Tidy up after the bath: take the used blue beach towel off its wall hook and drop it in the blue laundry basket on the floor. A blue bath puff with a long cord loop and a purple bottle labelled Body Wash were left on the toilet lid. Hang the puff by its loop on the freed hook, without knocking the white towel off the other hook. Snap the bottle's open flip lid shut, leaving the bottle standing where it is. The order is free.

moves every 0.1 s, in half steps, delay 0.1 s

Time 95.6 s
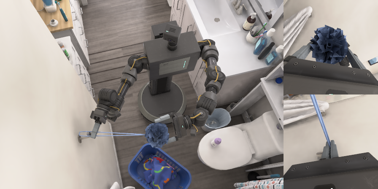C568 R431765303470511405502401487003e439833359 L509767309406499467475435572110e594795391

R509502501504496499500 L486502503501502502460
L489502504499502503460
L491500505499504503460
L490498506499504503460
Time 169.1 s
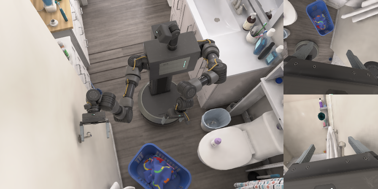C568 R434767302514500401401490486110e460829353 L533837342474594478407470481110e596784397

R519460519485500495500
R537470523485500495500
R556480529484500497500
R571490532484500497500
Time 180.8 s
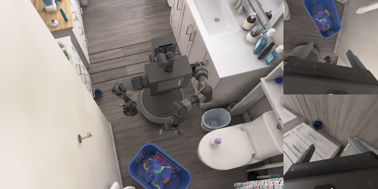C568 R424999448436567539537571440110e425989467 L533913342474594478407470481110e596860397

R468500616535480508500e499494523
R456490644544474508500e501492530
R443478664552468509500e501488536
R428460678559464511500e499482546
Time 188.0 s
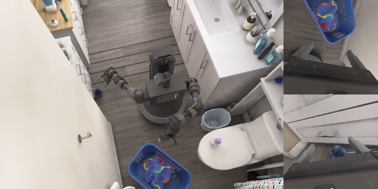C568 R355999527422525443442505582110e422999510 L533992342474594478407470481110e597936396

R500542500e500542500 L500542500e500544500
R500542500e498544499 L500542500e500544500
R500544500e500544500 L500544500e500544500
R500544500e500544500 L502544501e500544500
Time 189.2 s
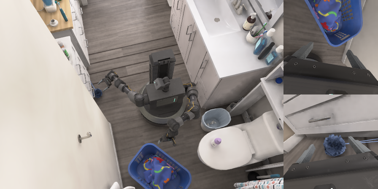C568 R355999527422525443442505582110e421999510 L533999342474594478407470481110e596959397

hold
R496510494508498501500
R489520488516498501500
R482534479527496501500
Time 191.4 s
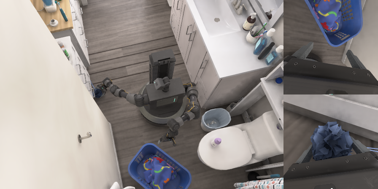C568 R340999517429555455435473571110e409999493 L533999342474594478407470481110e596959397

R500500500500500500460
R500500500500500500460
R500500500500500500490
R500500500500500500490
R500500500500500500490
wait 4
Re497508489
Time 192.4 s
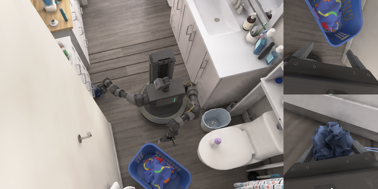C568 R340999516429555455435473570103e409999493 L533999342474594478407470481110e596959397

Re492516472
R500500500e490522461
Re493524458
Re497526459
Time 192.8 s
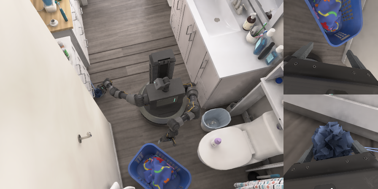C568 R340999517429555455434473570103e408999489 L533999342474594478407470481110e596959397

Re499526464
Re500524468
Re503522472
Re504520474
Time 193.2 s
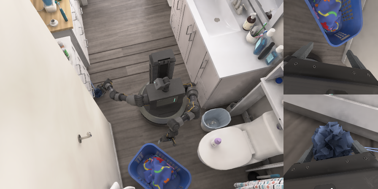C568 R340999517429555455434473570103e407999481 L533999342474594478407470481110e596959397

R501496498501504504500
R502494494499510508500
R507488492498518512500
R518488491499524516500
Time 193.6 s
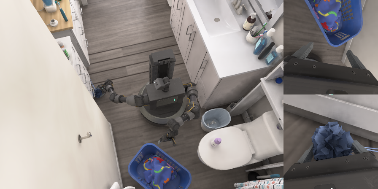C568 R340999516425552458439471573103e407999476 L533999342474594478407470481110e596959397

R528492492501526517500
R535498495501526515500
R544500494504524514500
R551498492504522512500
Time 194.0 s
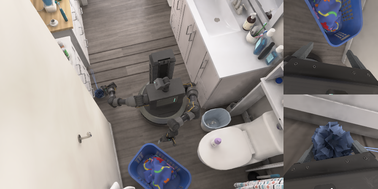C568 R346999515414543474457464583103e402999464 L533999342474594478407470481110e596959397

R562496485505522510500
R565492482506520508500
R559492482504516506500
R546492484503512503500
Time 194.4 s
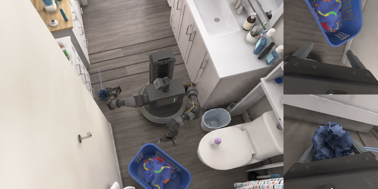C568 R359999511408538489472458586103e398999456 L533999342474594478407470481110e596959397

R524494491
hold
hold
hold
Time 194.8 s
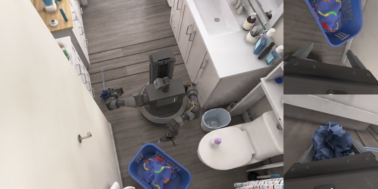C568 R363999510408537493476457587103e396999454 L533999342474594478407470481110e596959397

R500498500
R500496500 L500496500
R500490500e498488499 L500490500e499490502
R500482500e497478501 L500482500e500482500
R500474500e499472502 L502476501e501474498
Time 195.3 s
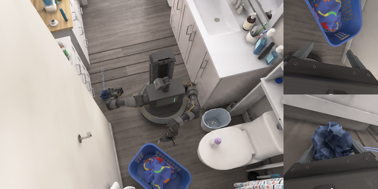C568 R363999510408537493476457587103e396999454 L533999342474594478407470481110e596957397

R500470500e500468500 L502470501e501470498
R500464500e500464500 L500464500e500464500
R500458500e501460498 L500458500e497458501
R500450500e499456496 L500452500e495454503
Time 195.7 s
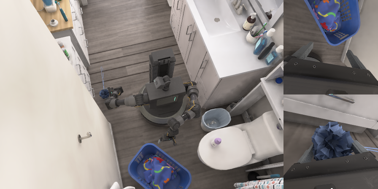C568 R363999510408537493476457587103e396999454 L533999342474594478407470481110e596953397

R500448500e497454495 L500448500e494452504
R500454500e499456497 L500454500e497456501
R500458500e500458500 L500456500e498458499
R500458500e500458500 L500458500e500458500
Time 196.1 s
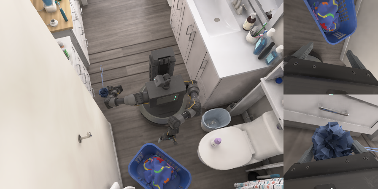C568 R363999510408537493476457587103e395999453 L533995342474594478407470481110e595943398

R500456500e500458500 L500458500e500458500
R500456500e500458500 L500458500e500458500
R500458500e500458500 L502460501e501458498
R500458500e500458500 L500458500e500458500
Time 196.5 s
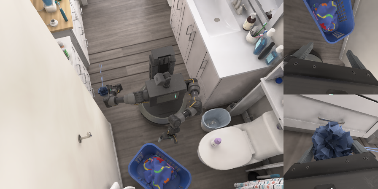C568 R363999510408537493476457587103e395999453 L533986342474594478407470481110e595934398

R500460500e500458500 L500458500e500458500
R500460500e500460500 L500458500e500458500
R500460500e502460501 L502460501e501460498
R500458500e502458501 L502460501e501460498
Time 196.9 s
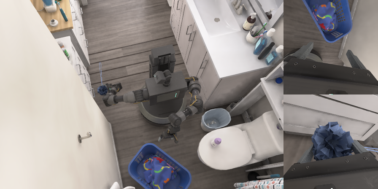C568 R363999510408537493476457587103e395999453 L533977342474594478407470481110e595926398

R500454500e500456500 L500456500e500456500
R500456500e500456500 L500456500e498456499
R500458500e500456500 L500456500e500456500
R500458500e500456500 L500458500e500456500
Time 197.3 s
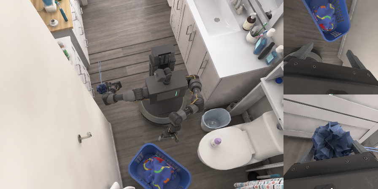C568 R363999509408537493476457587103e396999453 L533969342474594478407470481110e595917398

R500456500e500458500 L500458500e500458500
R500456500e500458500 L500458500e500458500
R500456500e500456500 L500458500e500458500
R500458500e500458500 L502458501e500458500
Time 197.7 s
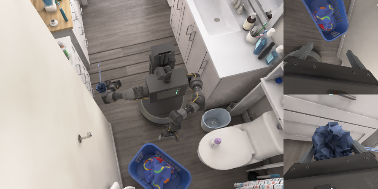C568 R363999510408537493476457587103e396999453 L533960342474594478407470481110e595908398

R500458500e500460500 L502458501e500460500
R500458500e500458500 L500458500e500458500
R500458500e500458500 L500458500e500458500
R502458501e500458500 L499458502e500458500
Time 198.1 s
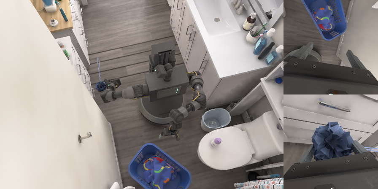C568 R363999509408537493476457587103e395999453 L533951342474594478407470481110e595900398

R502460501e502460501 L500460500e500460500
R500456500e500458500 L500456500e498458499
R500458500e500458500 L500458500e500458500
R500458500e500458500 L500458500e500458500
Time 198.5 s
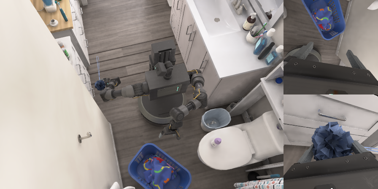C568 R363999510408537493476457587103e396993453 L533943342474594478407470481110e595891398

R500456500e500458500 L502456501e500456500
R500454500e500456500 L502456501e500456500
R500458500e500456500 L500458500e500458500
R500460500e499458502 L500460500e501458498
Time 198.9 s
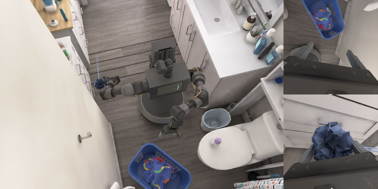C568 R363999509408537493476457587103e396984453 L533934342474594478407470481110e595883398

R500458500e500458500 L500458500e500458500
R500456500e500458500 L502458501e500458500
R500456500e500458500 L502456501e498458499
R500458500e500458500 L500458500e500458500
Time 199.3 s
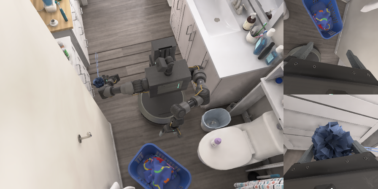C568 R363999510408537493476457587103e395976453 L533926342474594478407470481110e595874398

R500460500e502458501 L500460500e500458500
R500460500e502458501 L500460500e501458498
R502462501e501458503 L500462500e503460497
R502468501e503460505 L500468500e504464495
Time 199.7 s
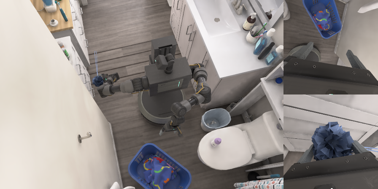C568 R363999510408537493476457587103e396967453 L533917342474594478407470481110e595866398

R500474500e503470503 L502476501e503472497
R500482500e502482501 L502484501e503482499
R500490500e501490498 L500490500e500490500
R500494500
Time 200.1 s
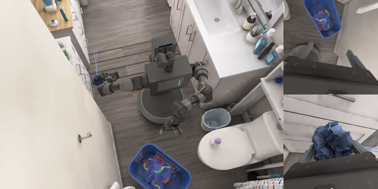C568 R363999510408537493476457587103e396961454 L533913342474594478407470481110e596860397

hold
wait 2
R500496500 L502496501
R500490500e500492500 L502490501e499492502
R500482500e500484500 L502482501e498484499
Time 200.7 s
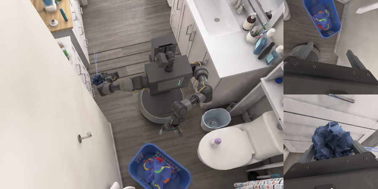C568 R363999510408537493476457587103e396960454 L533912342474594478407470481110e596859397

R500476500e500476500 L500476500e498476499
R500470500e500470500 L500472500e500470500
R500464500e500464500 L500464500e500464500
R500458500e500458500 L502456501e497458501
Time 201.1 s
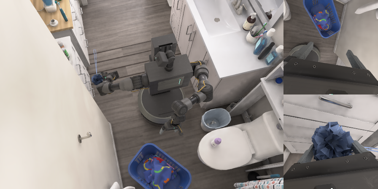C568 R363999510408537493476457587103e396956454 L533908342474594478407470481110e596855397

R500452500e499456497 L500450500e495454503
R500448500e497454495 L500448500e494452504
R500450500e499456497 L500452500e497454503
R502456501e500458500 L502458501e500458500
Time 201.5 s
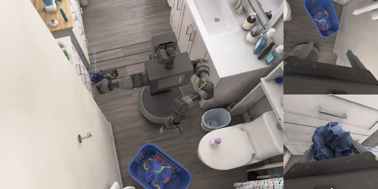C568 R363999510408537493476457587103e395945453 L533897342474594478407470481110e595843398

R502458501e502458501 L502460501e501460498
R502456501e500458500 L500456500e500458500
R500458500e500458500 L500458500e500456500
R500458500e500458500 L500458500e500458500
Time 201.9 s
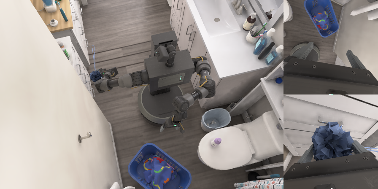C568 R363999510408537493476457587103e396939453 L533889342474594478407470481110e595837398

R500460500e500458500 L502460501e501460498
R500456500e500458500 L500456500e498458499
R500458500e500458500 L500458500e500456500
R500454500e500456500 L500454500e497454501
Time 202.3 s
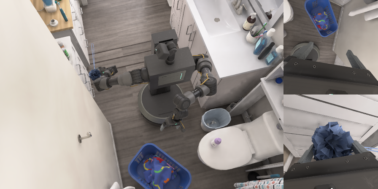C568 R363996510408537493476457587103e396930453 L533881342474594478407470481110e595828398

R500456500e500456500 L502456501e500456500
R500456500e500456500 L502456501e500456500
R502458501e500458500 L502460501e501458498
R502458501e500458500 L500460500e500460500
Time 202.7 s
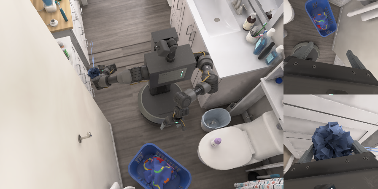C568 R363987509408537493476457587103e396921453 L533872342474594478407470481110e595819398

R500458500e500458500 L500458500e498458499
R500458500e500458500 L500458500e498458499
R499458502e500458500 L500458500e500458500
R500456500e500458500 L500458500e500458500
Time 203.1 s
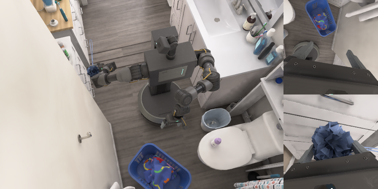C568 R363979510408537493476457587103e395913453 L533863342474594478407470481110e595811398

R500456500e500458500 L502458501e500458500
R500458500e500458500 L502458501e500458500
R502458501e500460500 L502458501e500458500
R502458501e500460500 L500458500e498458499
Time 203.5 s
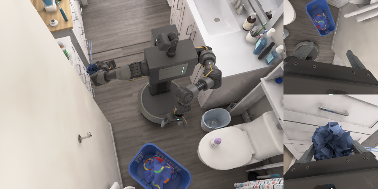C568 R363969510408537493476457587103e395902453 L533854342474594478407470481110e595800398

R500458500e500458500 L500458500e498458499
R500460500e500458500 L500460500e501460498
R500456500e500458500 L500458500e500458500
R500458500e500458500 L502458501e500458500
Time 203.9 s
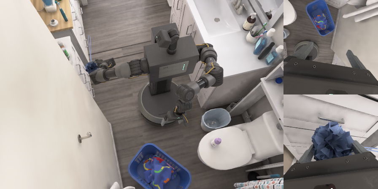C568 R363962510408537493476457587103e395896453 L533846342474594478407470481110e595794398

R500460500e500460500 L502460501e500460500
R500462500e502460501 L502462501e501462498
R500460500e502458501 L500460500e501458498
R502456501e500456500 L500456500e500454500
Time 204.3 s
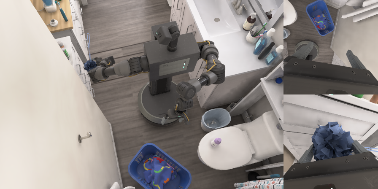C568 R363954510408537493476457587103e396887453 L533838342474594478407470481110e595786398

R502452501e499456497 L500454500e497454501
R500454500e500456500 L502456501e498458499
R500456500e500456500 L502456501e498456499
R500458500e500458500 L500458500e500458500
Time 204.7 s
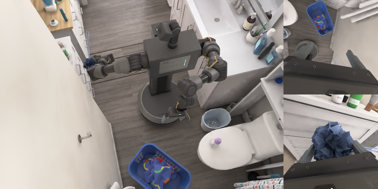C568 R363945510408537493476457587103e396878453 L533829342474594478407470481110e595777398

R500458500e500458500 L500458500e500458500
R500460500e500458500 L499458502e500458500
R500458500e500458500 L502458501e500458500
R502462501e502460501 L502462501e501460498
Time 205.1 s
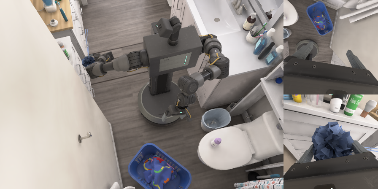C568 R363936510408537493476457587103e396870453 L533821342474594478407470481110e595768398

R502468501e503462503 L502468501e504464495
R502474501e503468505 L500474500e504470495
R500480500e501478503 L500482500e503480497
R500488500e500488500 L500490500e500488500
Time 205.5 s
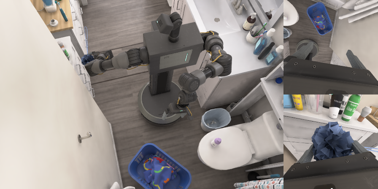C568 R363930510408537493476457587103e396862454 L533814342474594478407470481110e596761397

Le500496500
hold
hold
hold
R521516501496506499500
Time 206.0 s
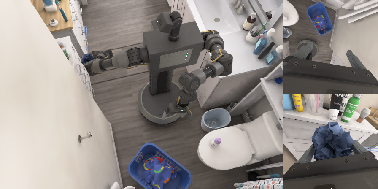C568 R363928510408537493476457587103e396861454 L533813342474594478407470481110e596760397

R544538502491516497500
R567556501484524497500
R578564499480530496500
R583564492476532496500
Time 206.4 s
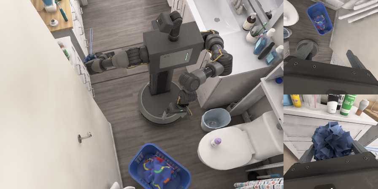C568 R371935510408538500484463591103e397862457 L533813342474594478407470481110e596760397

R578560486476532496500 L502498501502500501500
R571554482478532497500 L502500501506496506500
R566548478478532497500 L500500500510494514500e522502499
R559542473477534499500 L501500498516490522500e535504497
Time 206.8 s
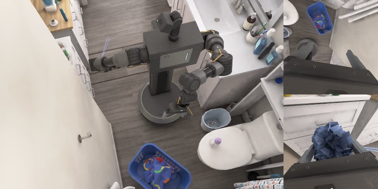C568 R387948507410541515506478597103e401865465 L533813342473594480407469480110e596760397

R552538469477532499500 L504500499521488526500
R545532466477532501500 L506498502524488529500
R540528463475532500500 L504498501526488530500
R534524461475532500500 L504496499527488528500
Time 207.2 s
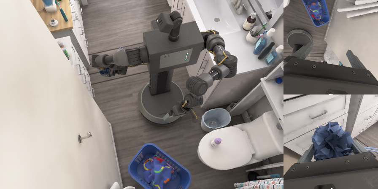C568 R398956501415545528529494596103e404867472 L533813342459590490415458468110e604763395

R528520459474532502500 L506494500527488528500
R523516457476530503500 L508492501525488527500
R520512454474530502500 L511492499525488527500
R516508453474530502500 L513492498527490528500
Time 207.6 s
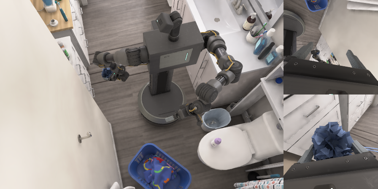C568 R404960492423550539550510586103e407868478 L534812342442582501428450452110e611770391

R515508450472530503500 L515492494527490528500
R515506450472528503500 L515490492527488528500
R516506446472528503500 L515490492527488528500
R519506443472528501500 L520490492527490528500
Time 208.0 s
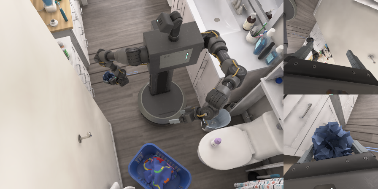C568 R407962482431556545566527570103e410868482 L537810341427568510442448437110e618778388

R524504441470526501500 L522488490527490528500
R527504437469524498500 L525488487525488527500
R533504433467524497500 L528490486525488527500
R540504431468524496500 L531490483527488526500
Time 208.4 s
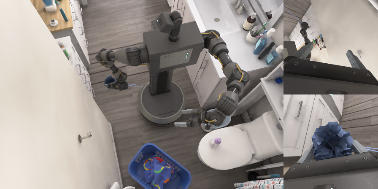C568 R411963470439566544578539549103e413871484 L541808339415550515458451424110e625788386

R547506427468522496500 L532490481527488526500
R555506423468522494500e515526480 L534490480527488528500
R563504420467522491500e516528476 L537490478525488527500
R570502416466520489500e520530477 L540488475525488527500
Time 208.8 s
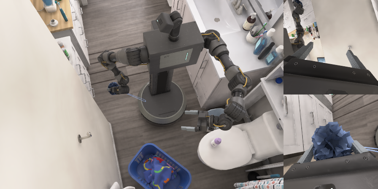C568 R420964455448577537585545525103e416875482 L547806335406531515473461412110e631798386

R578500412466518487500e521532473 L542488474527488528500
R584496412469518485500 L545490473527488528500
R586494413470518484500 L546490471527488528500
R588490413470516484500 L546488469525490527500
